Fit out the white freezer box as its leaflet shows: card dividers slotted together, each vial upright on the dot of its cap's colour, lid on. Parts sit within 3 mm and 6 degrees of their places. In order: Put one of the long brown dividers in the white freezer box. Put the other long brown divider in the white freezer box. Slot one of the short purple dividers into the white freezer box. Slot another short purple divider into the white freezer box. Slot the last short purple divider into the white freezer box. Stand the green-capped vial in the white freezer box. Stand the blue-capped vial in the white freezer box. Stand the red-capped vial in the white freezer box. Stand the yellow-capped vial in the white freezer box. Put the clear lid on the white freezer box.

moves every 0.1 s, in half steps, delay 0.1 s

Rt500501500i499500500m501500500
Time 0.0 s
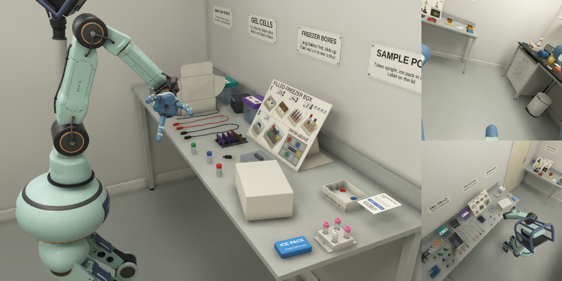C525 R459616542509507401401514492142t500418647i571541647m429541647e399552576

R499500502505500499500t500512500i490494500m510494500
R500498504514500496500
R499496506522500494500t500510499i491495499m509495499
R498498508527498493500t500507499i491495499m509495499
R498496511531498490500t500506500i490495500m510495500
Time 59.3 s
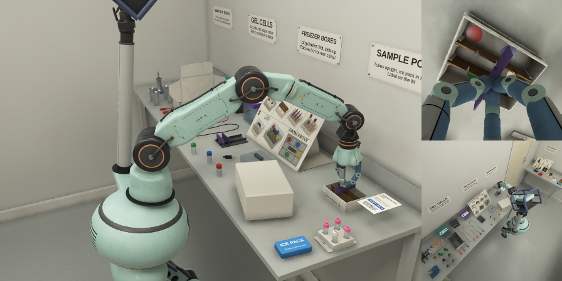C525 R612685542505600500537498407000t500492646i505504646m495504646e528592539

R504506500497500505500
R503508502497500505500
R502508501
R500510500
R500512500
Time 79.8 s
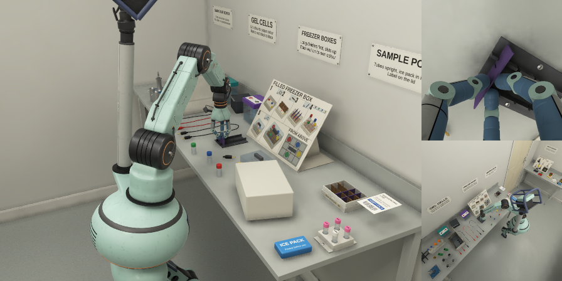C525 R506692668500600500592500538007t500490647i510506647m490506647e482583599

Rt500500499i496497500m505497499
Rt500500499i495497500m506496499
Rt500502499i496497499m503497499
Rt500512495i490494494m510494494
Rt500520490i481489485m519489486
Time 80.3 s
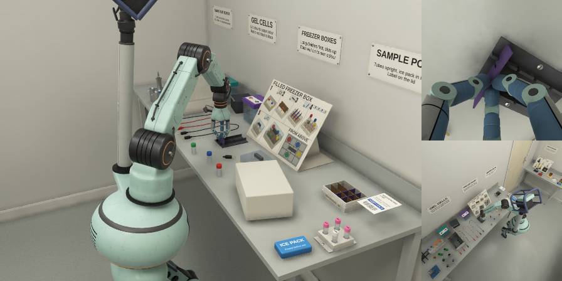C525 R506692668500600500592500538001t500490647i507504647m494504647e482583599

R500498500t500524485i475485478m525485478
R500482500
R500466500t500522486
R501452498506504497500
R503442495513508494500
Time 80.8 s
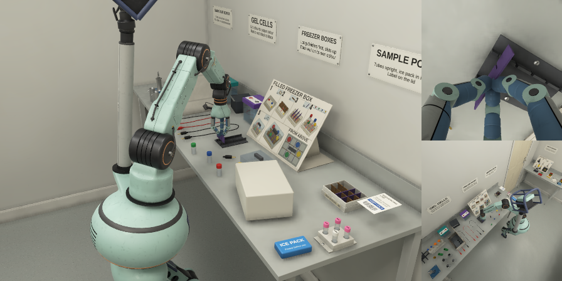C525 R506686668501600502593498537000t500492646i505504646m495504646e481579596

R508434486518514492500
R517428478524518491500
R535434460523524492500
R551442439520528493500
R564464426516528493500
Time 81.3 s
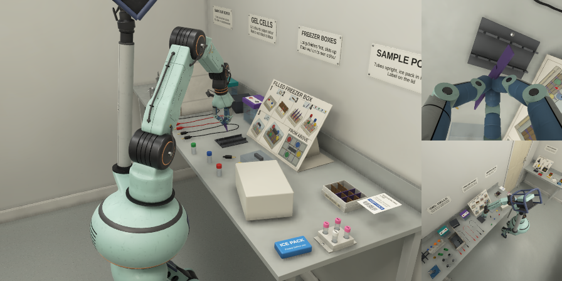C525 R513668659511597521597486517000t500492646i505504646m495504646e478563577

R567484421513528494500
R569496420509528496500
R569498420507528495500
R572500419506528497500
R569500420505526496500
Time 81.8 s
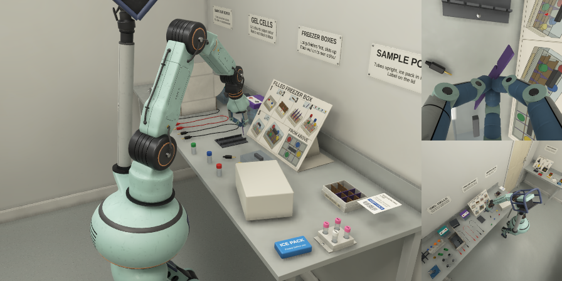C525 R532666637521594526598481490000t500492646i505504646m495504646e479557563

R570500418504528498500
R569500420504528498500
R571500421504528498500
R571500421501528498500
R572502419500528500500
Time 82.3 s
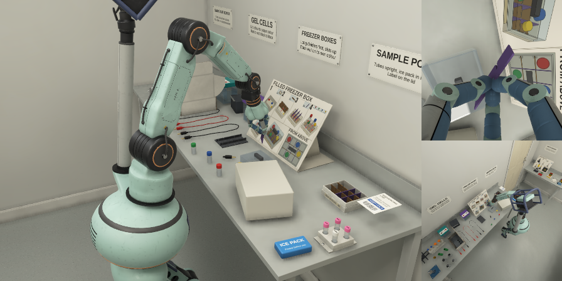C525 R552666615529593523591481464000t500492646i505504646m495504646e482556555

R569502420500528500500
R570500418500528500500
R571498421500528500500
R571500421500528500500
R572500419501528503500
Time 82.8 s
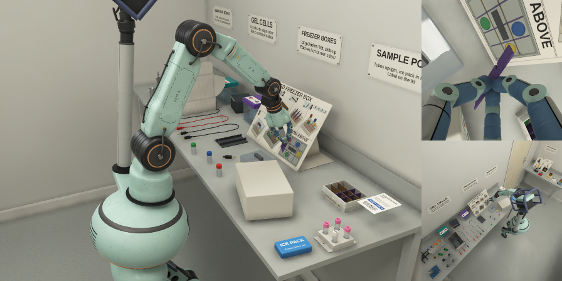C525 R571666593533593516579482441000t500492646i505504646m495504646e488557551

R571500421500526504500
R572500419500528504500
R572502419499528506500
R572502419500528507500
R571508421499528509500
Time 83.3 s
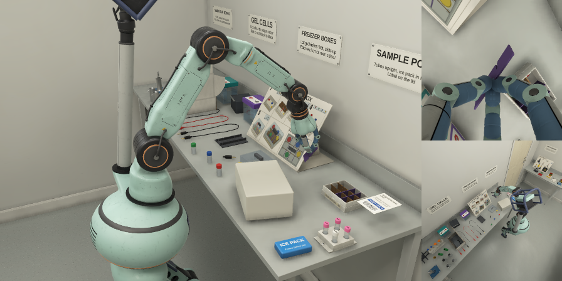C525 R591666571530595509563487423000t500492646i505504646m495504646e499563548

R571518421500528512500
R567534428501528514500
R560548436500526516500
R544550452499520518500
R531546467500516521500
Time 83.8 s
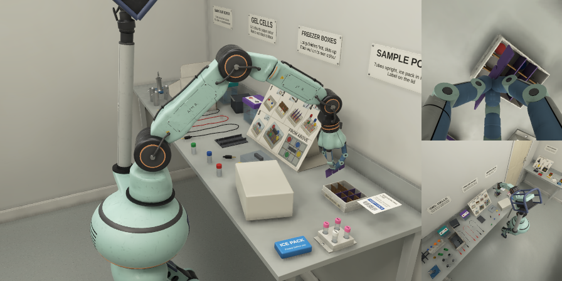C525 R607676552517599504544496410000t500492646i505504646m495504646e518579543

R519536479499512518500
R511526488499508513500
R506512494
hold
hold
